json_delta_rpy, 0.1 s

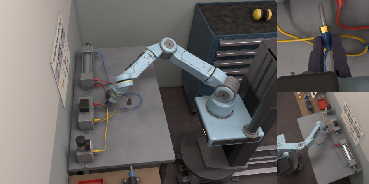R 730 11 66, 48 3 -88, 1 -100 -3, 12. Camera 693 922 1143, -10 -67 -73, -99 12 2

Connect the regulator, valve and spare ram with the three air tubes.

{"arm": {"position": {"x": 3.1, "y": 6.3, "z": -2.5}, "grip": 0.01}}
